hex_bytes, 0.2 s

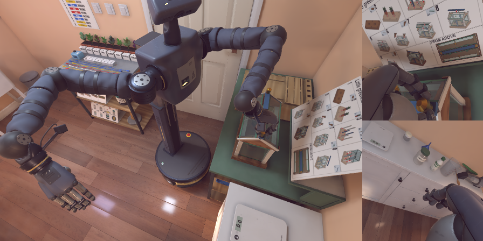R -377 555 171, 0 100 0, 77 0 -64, 96, tips 15 -12 123, 21 106 124, 4 106 125, -13 107 122, -28 104 102. L 298 629 403, 4 100 -5, -99 4 -15, 16, tips 16 -32 124, 23 -61 125, 6 -65 125, -10 -40 64, -21 -39 58. Base. Camera 913, -6 79 61, 100 8 0

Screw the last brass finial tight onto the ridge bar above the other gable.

8008008008008008000008008008008008008008008008008008008008008008008008008007A9812CF8FD78057D97EE7FE8127FE80181D7F88028017DD8057F97F1800800800
